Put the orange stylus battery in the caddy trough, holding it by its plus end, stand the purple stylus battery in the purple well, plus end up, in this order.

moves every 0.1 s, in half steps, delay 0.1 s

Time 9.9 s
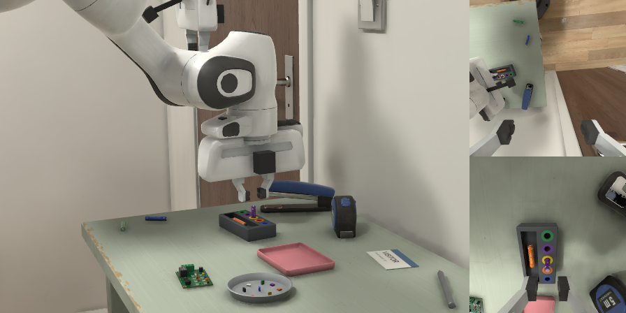C511 R506586586500600500588500547024e424485515 L481523635500600500472500596080e361455634

R500516500
R498532500
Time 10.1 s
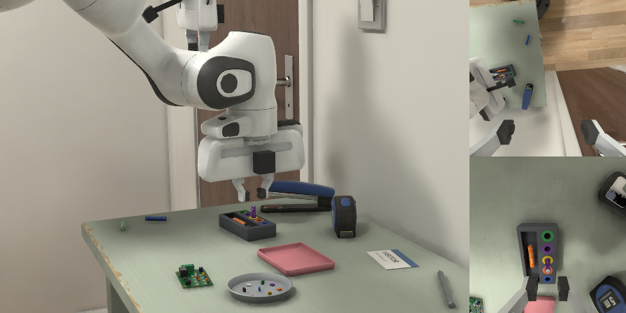C511 R506587586500600500588500547024e424486516 L480523635500600500472500596080e361455634

R498536498
R502524500
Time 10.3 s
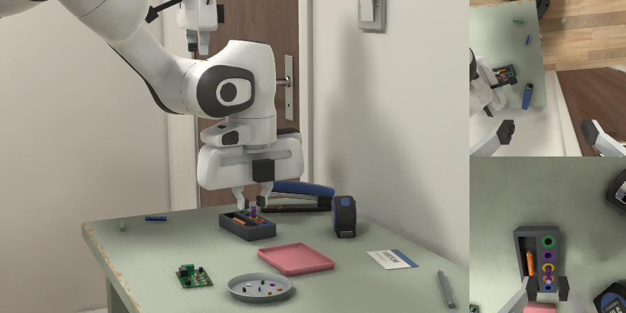C511 R506591586500600500588500547024e425487516 L481523635500600500472500596080e361455634

R502516500
R500512500
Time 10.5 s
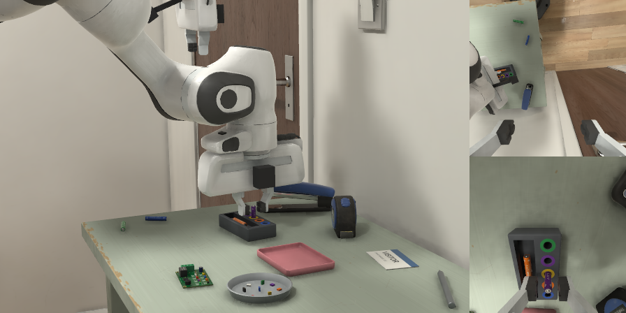C511 R506593586500600500588500547024e425489517 L481523635500600500472500596080e361455634

hold
hold
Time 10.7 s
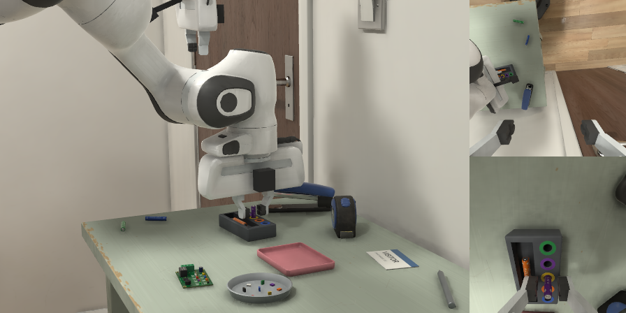C511 R506594586500600500588500547024e425489517 L481523635500600500472500596080e361455634

R500500500500500500476
hold
hold
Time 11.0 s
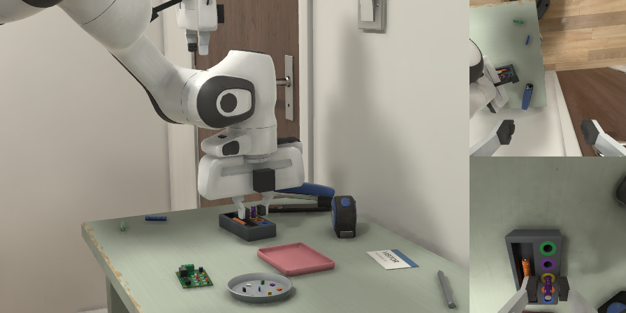C511 R506594586500600500588500547022e425489517 L481523635500600500472500596080e361455634

hold
hold
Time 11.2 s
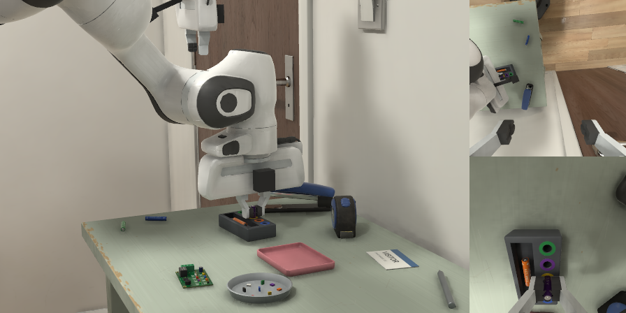C511 R506594586500600500588500547008e425489517 L481523635500600500472500596080e361455634

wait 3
R500490500
R500478500
